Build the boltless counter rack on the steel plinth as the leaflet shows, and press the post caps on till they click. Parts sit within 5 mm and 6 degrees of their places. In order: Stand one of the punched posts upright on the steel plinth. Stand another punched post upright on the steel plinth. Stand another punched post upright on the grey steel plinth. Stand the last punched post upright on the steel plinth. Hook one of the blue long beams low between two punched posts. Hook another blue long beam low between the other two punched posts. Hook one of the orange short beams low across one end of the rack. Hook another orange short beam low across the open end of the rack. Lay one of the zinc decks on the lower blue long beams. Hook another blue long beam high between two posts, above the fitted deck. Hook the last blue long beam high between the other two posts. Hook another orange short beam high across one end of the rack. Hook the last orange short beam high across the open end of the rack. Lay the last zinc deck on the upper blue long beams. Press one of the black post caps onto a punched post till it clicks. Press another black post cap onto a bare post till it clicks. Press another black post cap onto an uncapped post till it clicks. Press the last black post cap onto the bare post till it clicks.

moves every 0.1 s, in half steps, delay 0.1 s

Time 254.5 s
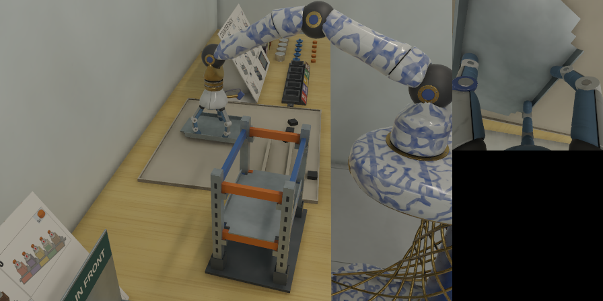C534 R488681553499600494475494403116t500402639i543525646m456525647e559584534

Rt500491493i501500501
Rt500493494i510506501m490506500
Ri516512499m484512499
Rt500493493i518515497m482515497
Rt500491493i517517496m483517496
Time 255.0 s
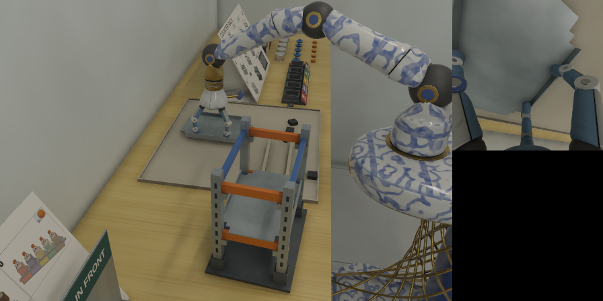C534 R488681554499600493475493403127t500398634i550525647m449525647e559584534

Ri516519495m485520495
Rt500488492i514522494m487522494
Rt500486490i512524494m490523494
hold
hold
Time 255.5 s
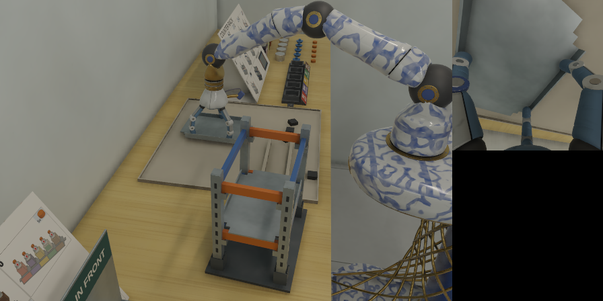C534 R488680554499600495475495403139t500405640i560532645m440534645e559583534

hold
R501498498
R501494498
R500490500
R500484500
R500482500
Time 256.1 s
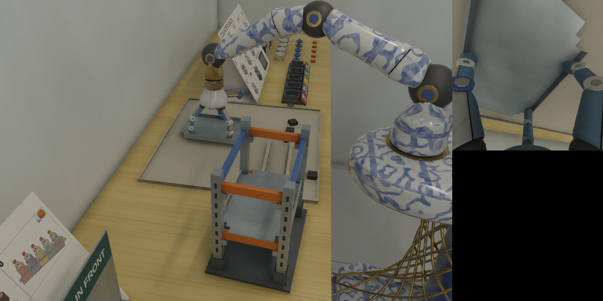C534 R488679553499600494475494403140t500408642i560536645m439537645e560583534

R500482500
R500486500
hold
hold
hold
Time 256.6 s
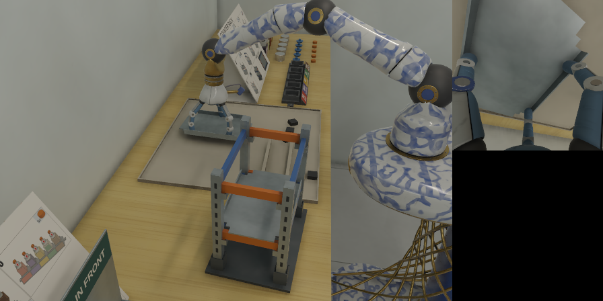C534 R488677553498600493475493403140t500408642i560536645m439537645e560581534

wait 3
R500504500503500499500
R500510500
R501512498504500500500
R500510500504500500500
R500508500504500500500
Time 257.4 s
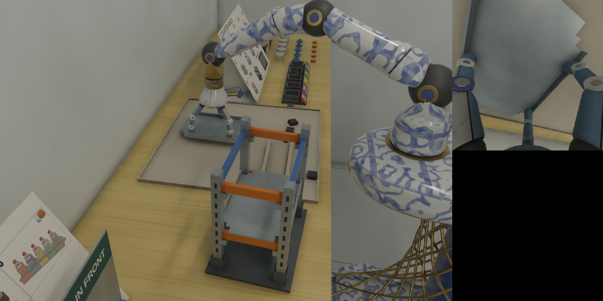C534 R488679553499600496475496403140t500408642i560536645m439537645e559582533

R500508500505500498500
R501506498505500498500
R501506498504500500500
R501508498
hold
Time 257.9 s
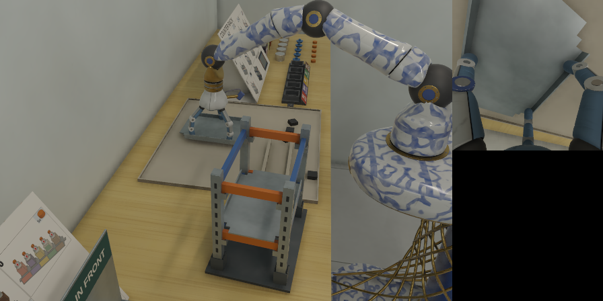C534 R488681553499600499475498403141t500408642i561536645m438538644e559582532

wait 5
R501500498
R501496498
R500490500
R500482500
R500480500
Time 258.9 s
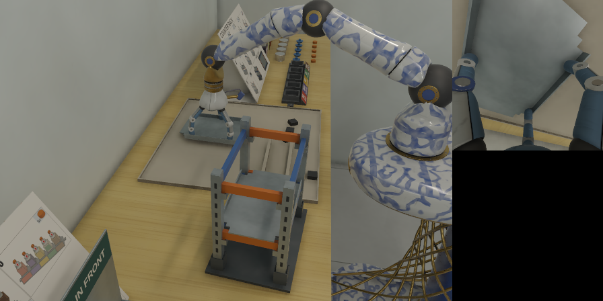C534 R488680553499600499475499403141t500409642i562537645m438538644e559581532

R501480498
R500478500
R502480501
R502486501
hold
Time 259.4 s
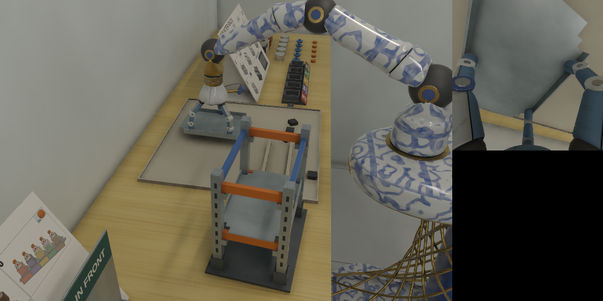C534 R488675553499600499475499403141t500409642i562537645m438538644e560579531

hold
hold
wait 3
R501490498
R501480494501498498500
R503468490501494498500
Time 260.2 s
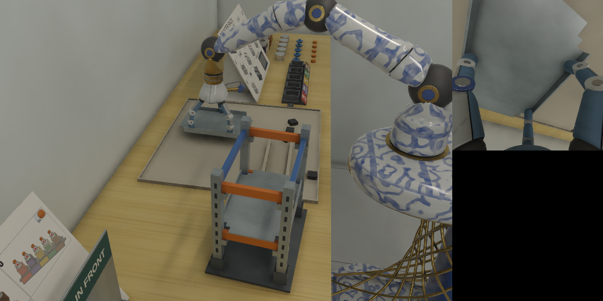C534 R488673553500600499476499403141t500409642i562537645m438538644e560578531

R503458488500494500500
R505444489500494500500
R505434485500492500500
R505428480500490500500
R505426480500488500500
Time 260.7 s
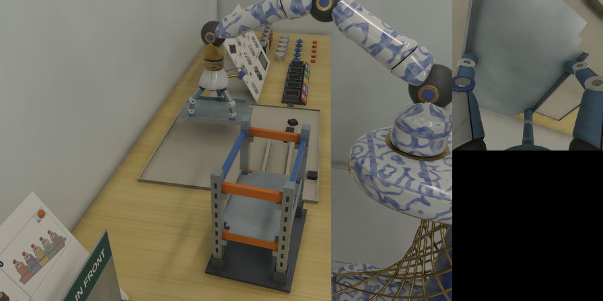C534 R489658549500600499483499402141t500409642i562537645m438538644e564569528

R506424483500490500500
R507424481501490498500
R506424478501488498500
R507424477500486500500
R508428473500484500500
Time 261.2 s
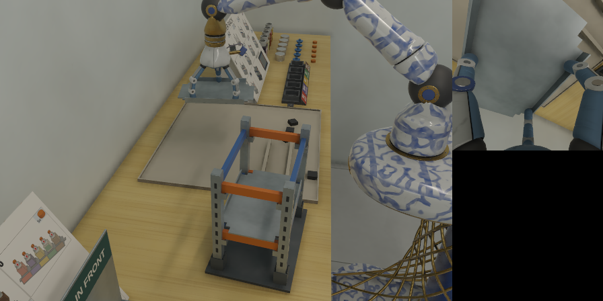C534 R491637543500600499494499400141t500409642i562537645m438538644e569560524

R511432468500480500500
R512438461500474500500
R514442458501472498500
R513450455499470497500
R513460455498470499500
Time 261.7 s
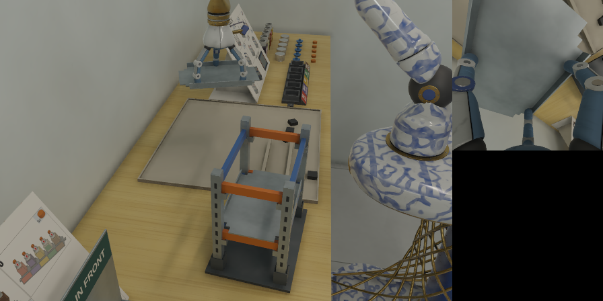C534 R494621533500600499518499402141t500409642i562537645m438538644e574553519

R512464457500470500500
R514466458500470500500
R514468456500470500500
R514468456500470500500
R514468453500470500500
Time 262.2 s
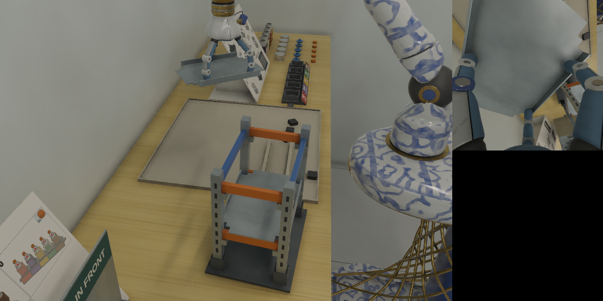C534 R497612521500600499546499411141t500409642i562537645m438538644e578547515

R515468450500470500500
R515472445499470497500
R516474439499472497500
R515480432500472500500
R517484428500474500500
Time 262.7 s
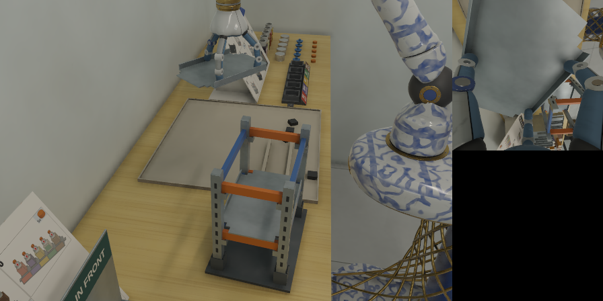C534 R501606505501600499569498427141t500409642i562537645m438538644e582543510

R516488425500478500500
R514494425500480500500
R514498425500482500500
R514498425500482500500
R514496425498482499500
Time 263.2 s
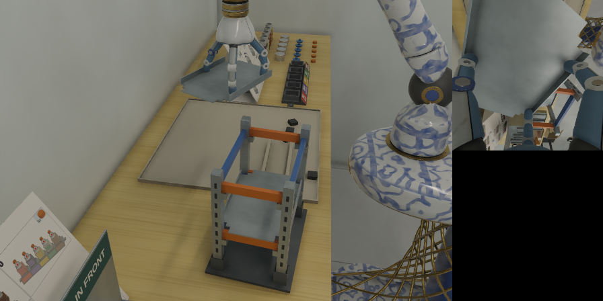C534 R505605484502600500581498442141t500409642i562537645m438538644e583541503

R516496425497482501500
R516498425499482502500
R515498423500482500500
R514498425500484500500
R513498426500484500500
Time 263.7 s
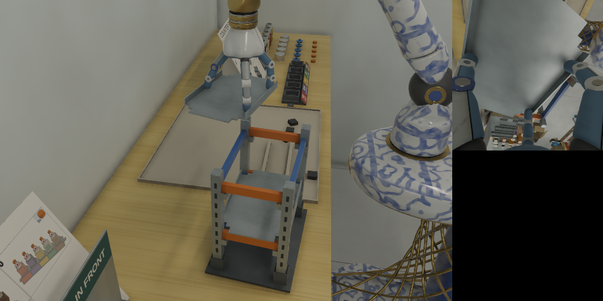C534 R508604463502600499590498456141t500409642i562537645m438538644e582541497

R515498427500482500500
R513498431498484499500
R511502441497486501500
R509508453499490502500
R507516463500494500500
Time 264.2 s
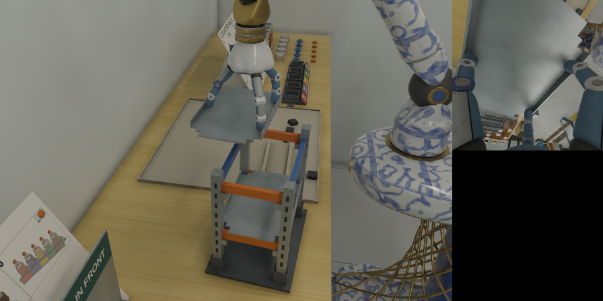C534 R511606446502600499595498469141t500409642i562537645m438538644e578543491

R505522471
R504526478
R504524482499500502500
R502518486
R503512490
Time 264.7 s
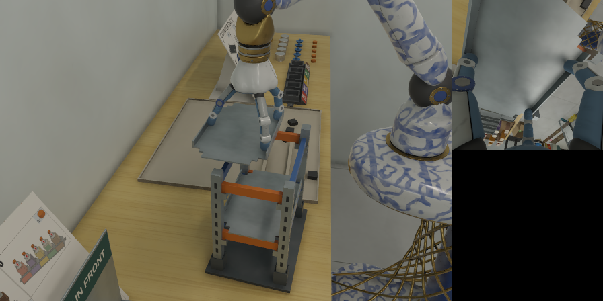C534 R512612439502600499596498471141t500409642i562537645m438538644e576545489

R502506496
hold
hold
hold
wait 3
R512498494
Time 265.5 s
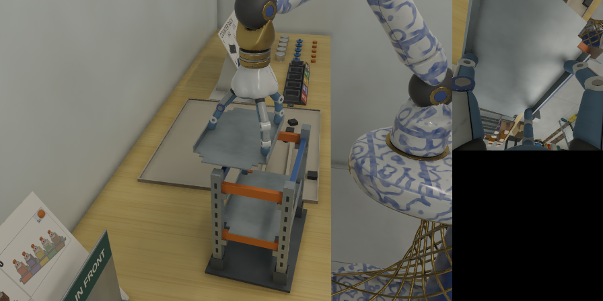C534 R512613439502600499596498470141t500409642i562537645m438538644e576545489

R523500489
R528500487
R528500487
R528500487
R528500487
